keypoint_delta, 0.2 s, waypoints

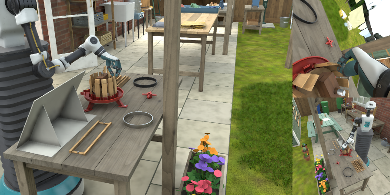R -191 567 1642, 12 95 -30, 98 -6 20, 2, tips 15 38 125, 23 54 126, 6 55 125, -10 42 58, -22 41 52. Base. Camera 1509, 0 40 92, 100 1 0

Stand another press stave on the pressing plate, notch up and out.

R500500500495501499504501501t500498500i500502500m500502500r500499500l501499501 B500500500
